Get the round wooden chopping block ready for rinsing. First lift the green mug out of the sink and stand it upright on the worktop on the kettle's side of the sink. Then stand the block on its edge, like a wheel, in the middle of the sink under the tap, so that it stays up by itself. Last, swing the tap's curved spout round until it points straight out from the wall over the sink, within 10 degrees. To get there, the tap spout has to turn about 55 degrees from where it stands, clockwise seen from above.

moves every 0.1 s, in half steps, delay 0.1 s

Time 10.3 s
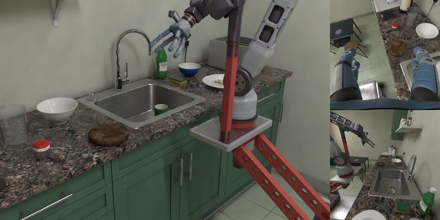C523 R500583602438563454446509584126t518426647i518574647m482574647r482426647e618517586

hold
B500500506
B500500521
B500500538
B500500547
B500500545
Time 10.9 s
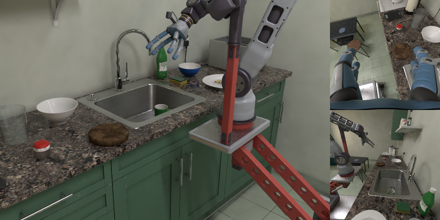C523 R498583593441563449440509579126t518426647i518574647m482574647r482426647e616517586

B500500531
hold
hold
hold
hold
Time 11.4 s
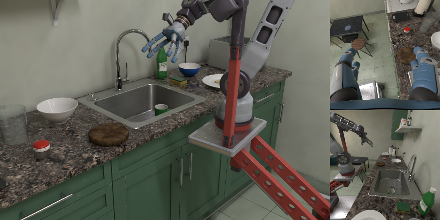C523 R496583583445563445434508575126t518426647i518574647m482574647r482426647e614518585

hold
R501506509503496501500t500501500
R502512521506492501500t500504500i500496500m500496500r500504500
R500524539510488500500t500505500i500495500m500495500r500505500
R501534555516482499500t500505500
R501544572522476500500t500504500i500496500m500496500r500504500
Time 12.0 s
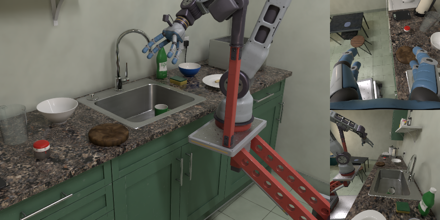C523 R496586588448565445430505572124t518430647i518570647m482570647r482430647e610516584

R502550581524472500500t500501501i500497501m500497501r500503501
R502552585524472500500t500511503i500481504m500481504r500519504
R504552584524472500500t500500499i500499500m500499500r500501500
R504552584526470499500t500505500i500491501m500491501r500509501
R501552584526470499500t500515501i500478500m500478500r500522500
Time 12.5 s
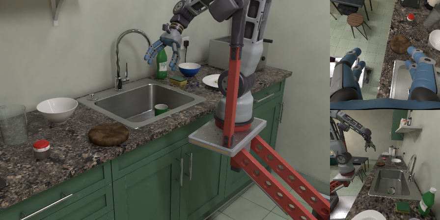C523 R497599609460576448415491552103t518439649i518558649m482558649r482442649e589511590

R501552584526472499500t500497499i500506498m500506498r500494498
R504554584526472499500
R502552585527472501500
R501552584527470501500t500496499
R501552584526470499500
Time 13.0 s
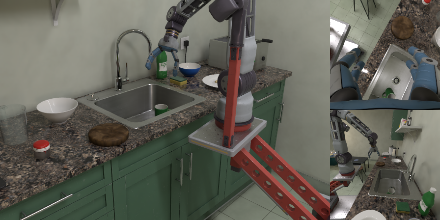C523 R498614633473586458405481524112t518435647i518563648m482563648r482437648e573510603

R502554585526472499500
R502554585526472502500
R502554585526472502500
R503554587527472501500
R502554588527470501500
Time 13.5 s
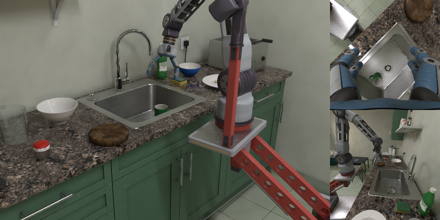C523 R499628656481594472403478493115t518434647i518566647m482566647r482434647e561513618

R502554588527470501500
R502556588527472501500
R503556590527472501500
R503558590527472501500
R503556590527472501500
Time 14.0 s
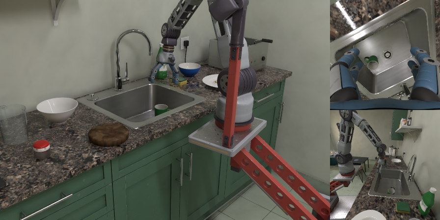C523 R500644680486598490409483462115t518434647i518566647m482566647r482434647e552518632

R503556590526474502500
R502556593526474502500
R503556590524474500500
R500552582523476501500
R499544570520480501500
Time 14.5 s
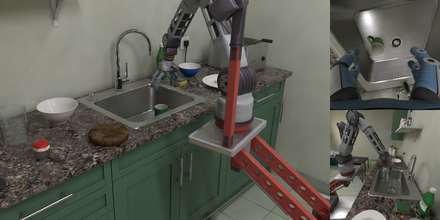C523 R501659705485599507422493437115t518434647i518566647m482566647r482434647e545527648

R500530550516486502500
R500518532510492500500
R500508514506496501500
hold
hold
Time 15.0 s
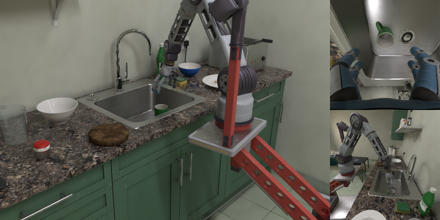C523 R501667718483597516431500428115t518434647i518566647m482566647r482434647e543533656

hold
R500512500t500504500i500499500m500499500r500501500
R497526499t500505500i500496500m500496500r500504500
R496550501
R494568502t500504501i500495501m500495501r500505501
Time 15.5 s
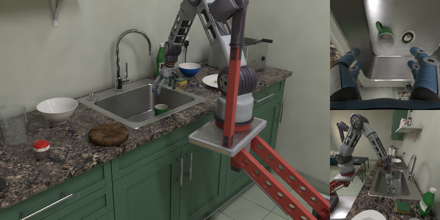C523 R501669718482597516431500428111t518437647i518564647m482564647r482436647e542534657

R494588502t500514501i500480502m500480502r500520502
R492594503t500499500i500499500m500499500r500501500
R492586506502500499500t500504501i500490501m500490501r500510501
R490572507t500492499i500509498m500509498r500491498
R490562507t500496499
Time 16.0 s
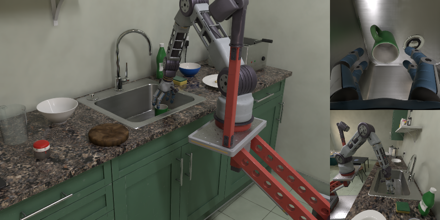C523 R499691719483597517430500428095t518443648i518554648m482554648r482446648e534548669

R491556508
R493542507i500504499m500504499r500496499
R496530505
R498514504
hold
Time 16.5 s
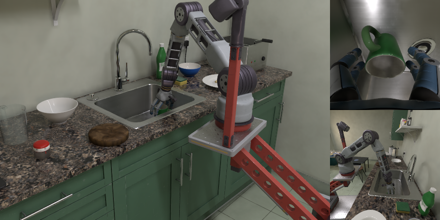C523 R497705720483597517431500428105t518439647i518560647m482560647r482440647e529559675

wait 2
Rt500504500i500498500m500498500r500502500
Rt500508500i500495500m500495500r500505500
Rt500507500i500495500m500495500r500505500
Rt500503500i500494500m500494500r500506500
Ri500494500m500494500r500506500
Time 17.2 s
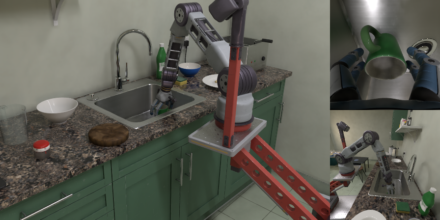C523 R497705721483597517431500428095t518445647i518557646m482557646r482443646e529559675

Ri500494500m500494500r500506500
Rt500501500i500494500m500494500r500506500
Rt500503500i500494500m500494500r500506500
Rt500504500i500494500m500494500r500506500
Rt500504500i500494500m500494500r500505500
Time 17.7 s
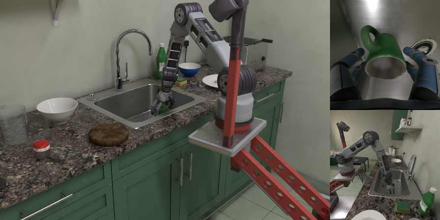C523 R497705721483597517431500428085t518447647i518549646m482549646r482452646e529559675

Rt500504500i500495500m500495500r500505500
Rt500504500i500495500m500495500r500505500
Rt500505500i500499500m500495500r500505500
Rt500505500m500495500r500505500
Rt500504500i500501500m500495500r500505500
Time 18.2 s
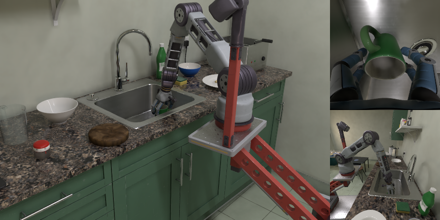C523 R497705721483597517431500428073t518453647i518543646m482541646r482459646e529559675

Rt500505500m500500501r500500501
Rt500505500m500501500r500499500
Rt500505500
Rt500508499i500486499m500485498r500514498
Rt500518497i500471495m500470494r500529494
Rt500527494i500460490m500459488r500539489
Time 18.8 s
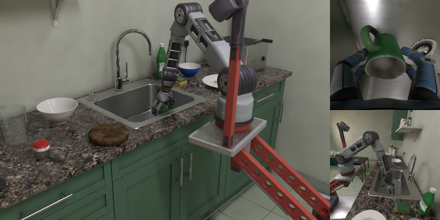C523 R497705721483597517431500428066t518459647i518542646m482540647r482461646e529559675

Rm500461488
R500498500i500463490
R500488500
R499474498
R497448499
R497424499
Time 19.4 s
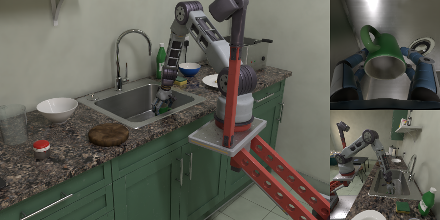C523 R497701720483597517431500428064t519460646i518541646m482538646r482462646e530558674

R497402499
R499394498
R500390500
R498390501
R495390496
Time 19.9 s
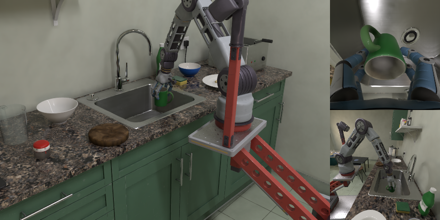C523 R497675720483597517430500428064t519460646i518541646m482538646r482462646e537541662

R490392490
R476402472498502501500
R460420452498504501500
R446450431500504500500
R438474419500506500500
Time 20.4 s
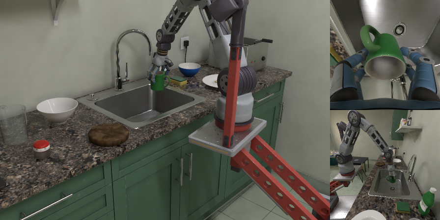C523 R490650712483597517429500430064t519460646i518541646m482538646r482462646e543527646

R433490415500506500500
R433496415500506500500
R432498413498506501500
R433500412498506501500
R433500412500506500500
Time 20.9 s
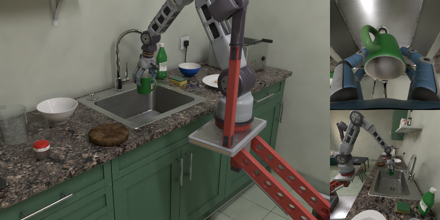C523 R472648689484597519425500434064t519460646i518541646m482538646r482462646e537524634

R432498413500506500500
R432498413498506501500
R434500414497506499500
R434498414498506501500
R432498413498506501500
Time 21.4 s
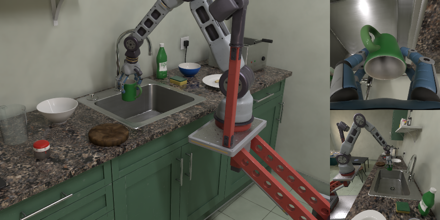C523 R454648666486597519421501439064t519460646i518541646m482538646r482462646e528525624

R433498412500506500500
R432500413500506500500
R433498415498506501500
R433500415498506501500
R433498412500506500500
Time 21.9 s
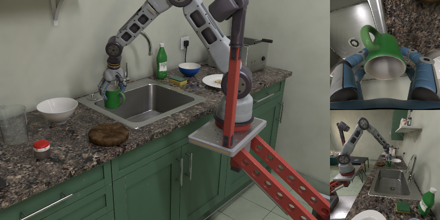C523 R436648642487597520417500444064t519460646i518541646m482538646r482462646e518529614

R433500412500504500500
R434500414498504501500
R433498415498506501500
R432498413500506500500
R432498413500506500500
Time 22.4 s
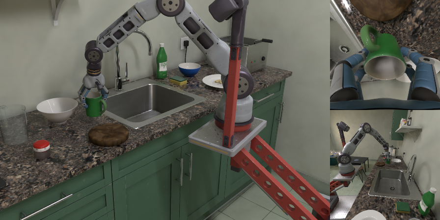C523 R418648618488597521414500448064t519460646i518541646m482538646r482462646e507536603

R433500415498506501500
R434500414498506501500
R433500412500506500500
R432500413501506502500
R435506418499506503500
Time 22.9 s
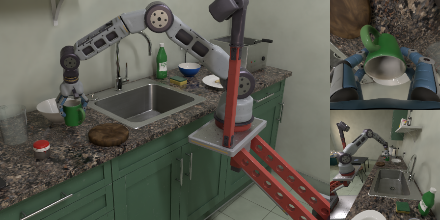C523 R400648595489597522411501454064t519460646i518541646m482538646r482462646e495550591

R442512426498504501500i501463490m501462489r501537489
R459532446500502500500i501463490m501462489r501537489
R477550470500502500500i501463490m501462488r501537489
R489546488i501463490m501462488r501537489
R498532497i501463490m501462488r501537489
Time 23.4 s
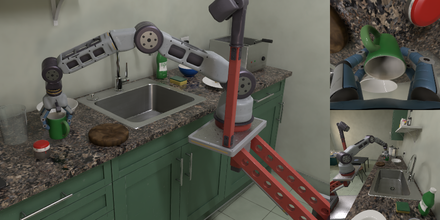C523 R389656580490597522410501457064t519460646i518541646m482538646r482462646e485567582

R500514500i501463490m501462489r501537489
Ri501463490m501462489r501537489
Ri501463490m501462489r501537489
Ri501463490m501462488r501537489
Ri501463490m501462488r501537489
R500502500i501463490m501462489r501537489
R500508500i501463490m501462489r501537489
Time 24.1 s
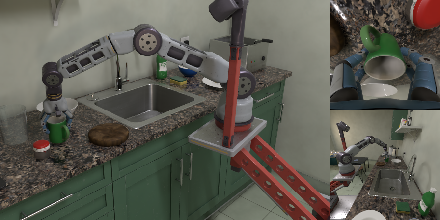C523 R389659580490597522410500457064t519460646i518541646m482538646r482462646e483569582

R502510499i501463490m501462489r501537489
R502510499i502463490m502462488r502537489
R500510500i502463490m502462488r502537489
R500510500i502463490m502462489r502537489
R500498500i502463490m502462488r502537489
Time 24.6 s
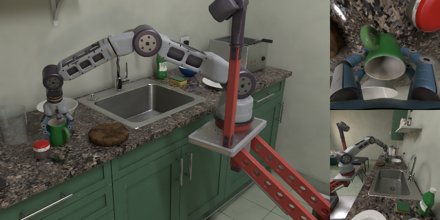C523 R389662580490597522410500457064t519460646i518541646m482538646r482462646e483570582

Ri502463490m502462488r502537489
Ri502463490m502462488r502537489
Ri502463490m502462489r502537489
Ri502463490m502462489r502537489
Ri502463490m502462489r502537489
R500500500t499523495i502466492m502466491r502533491
Rt499511499i501484498m501484498r501516498
R500502500t500499500i500500501m500500501r500500501
Ri500501500m500501500r500499500
hold
Rt500499500i500500499r500500499
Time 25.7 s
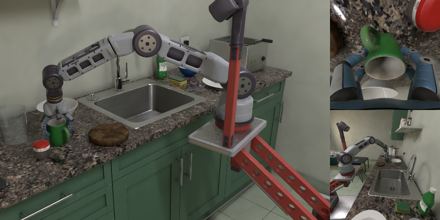C523 R389662580490597522410500457068t519458647i518543647m482541647r482460647e483571582

Rt500499500i500501500m500501500r500499500
Rt500495500i500505500m500506500r500494500
Rt500491500i500509500m500511500r500489500
R502492499t500489500i500512500m500513500r500487500
R502480496i500509500r500490500
R503458491i500504500
R505440487m500501500
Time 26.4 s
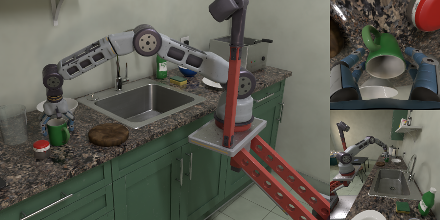C523 R389660580490597522410500457091t519447647i518554647m482553647r482447647e483569582

R518422490500498500500t499499500
R530416499501494502500
R552436523501490502500
R571470548503484501500
R580494564503480501500
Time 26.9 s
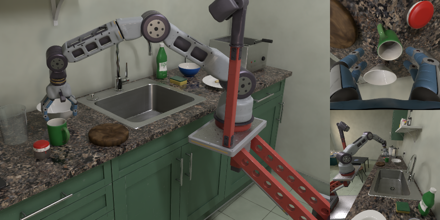C523 R396642579488597522412499453093t518445647i518555647m482555647r482446647e492554583

R583502565503480501500
R582504568503480501500
R581506566503480501500
R570518557501480502500
R552532542503482501500
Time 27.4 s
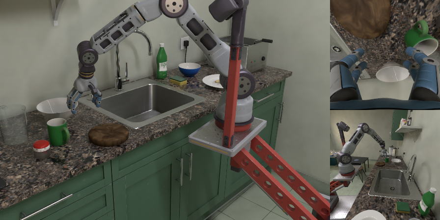C523 R418642598482596521422500437093t518445647i518555647m482554647r482446647e510534592

R531536525503486501500
R513530508500492500500
R502520503500496500500
hold
hold
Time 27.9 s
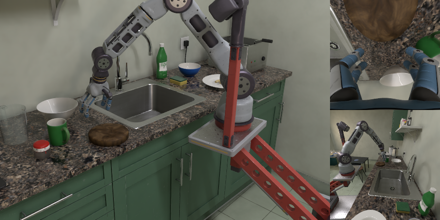C523 R425650604479596520430499428093t518445647i518555647m482554647r482446647e512532595

R495508503t500501500i500499500
R491520508t500505500i500496500m500497500r500504500
R485538520t500508500i500492500m500493500r500507500
R479552526t500510500i500490500m500490500r500511500
R479566529t500509500i500489500m500489500r500511500
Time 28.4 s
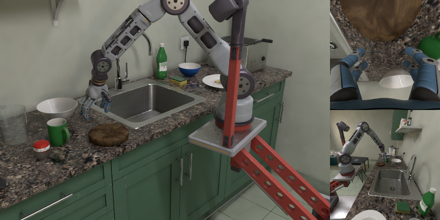C523 R423655606479596520430500428086t518449647i518552647m482552647r482448647e509535596

R482568524i500495500m500496500r500505500
R497560507t500504500i500495500m500496500r500504500
R513546487t500496500i500495500m500495500r500505500
R529526471t500507499i500480497m500480497r500520497
R539508461t500501500i500499500m500498500r500501500
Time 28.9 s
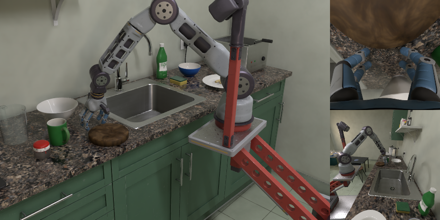C523 R421671609479596520430500429067t518458647i518541647m482542647r482459647e500543597

R544500458t500503500i500503500m500503500
R545500455t501500500i500508501
R544500458i500506500
R542500459t501501500
R534500468
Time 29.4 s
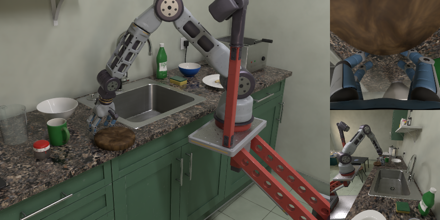C523 R432672599478595521430499428066t518459646i518542647m482540647r482460647e505539592

R523500477
R512500489499500498500i500499500
R504498495i500498500
R500488500503498498500t500501500i500497500
R500476500508496497500
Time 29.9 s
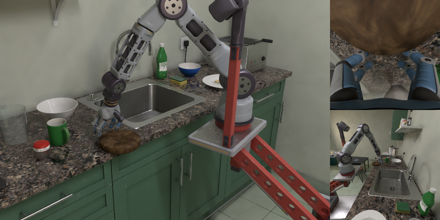C523 R437672594479596520430500428068t519459647i518544646m482540647r482460647e507537589

R497454499514494495500i500496500
R496436498519492492500t499500500
R499432488525490490500t500499500
R505440475529488490500i500499500
R511458459531486489500i500501500
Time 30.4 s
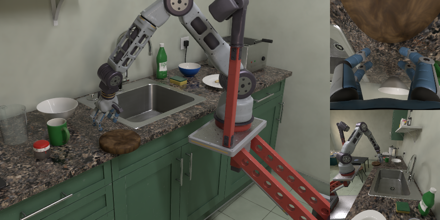C523 R437659593482593533435514425063t518460647i518540646m482540647r482460647e512533586

R516478448531486489500i500501500
R519492439533486488500
R521496435534486489500
R520498433532486490500
R523500434531486489500
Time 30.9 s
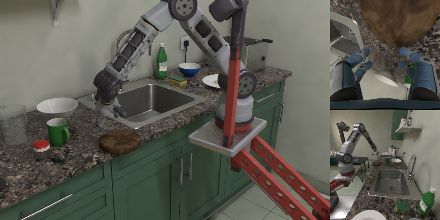C523 R441652579485581557448542426064t519459647i518540646m482540647r482460647e513536571

R524500435533486488500
R521498435533486488500
R521498435531488489500
R524500435531488489500
R524500435531486489500
